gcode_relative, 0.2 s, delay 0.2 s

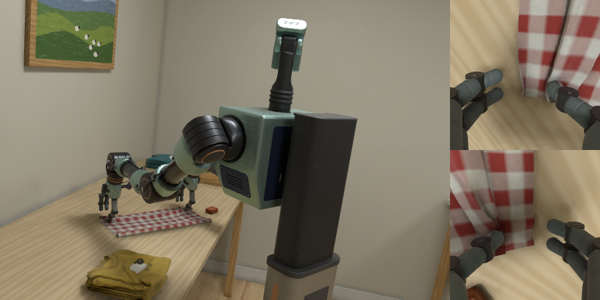R 690 -186 33, 30 -1 -95, 95 -5 30, 48, tips 0 -33 146, 12 32 146, -12 32 147. L 710 167 33, 31 -2 -95, -95 5 -31, 48, tips 0 33 146, 12 -32 147, -12 -32 147. Base. Camera -729 905 646, 72 -66 -19, -65 -75 12

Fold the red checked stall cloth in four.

T1 G91 G1 X6.6 Y-0.5 Z0.1 A0.3 B-1.1 C0.0 S48.3
T2 G91 G1 X6.4 Y-0.6 Z-0.1 A-0.3 B-0.9 C0.0 S48.5
